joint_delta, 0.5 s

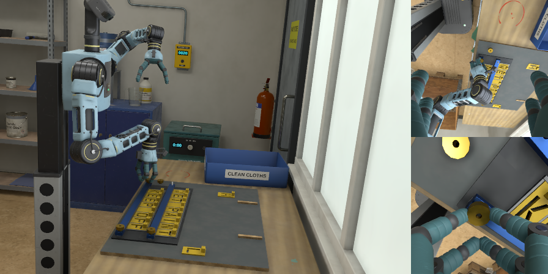R joints -3 16 -37 119 12 -111 102, 293 -113 51, -7 -5 -100, 50 -87 1, 19, tips 18 -18 130, 19 17 130, -19 5 126, -19 -6 126. L joints 149 66 -114 132 -44 80 64, 302 141 444, -1 -34 -94, 100 0 -1, 112, tips 19 66 131, 19 -66 131, -19 -66 131, -19 66 131. Torso joints 846. Base. Camera 330 -1801 652, 12 97 -23, 99 -10 7

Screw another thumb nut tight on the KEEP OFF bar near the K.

R513518487500516504441485t500520491i500472485m500485492r500515492 L500499500500500500500500 B500500500
